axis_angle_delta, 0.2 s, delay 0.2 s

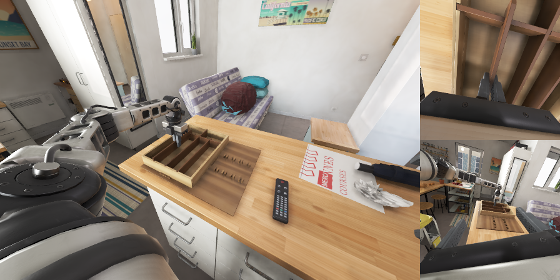R 417 -97 284, -12 99 -7, 90 14 42, 110. L 431 566 50, 0 0 -100, 21 -98 0, 5. Base. Camera 106 59 471, 62 55 -56, 67 -75 0

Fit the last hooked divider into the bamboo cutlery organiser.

left position: 0.0 0.0 -1.7; gripper: 0.0
base: 0.0 0.0 0.0
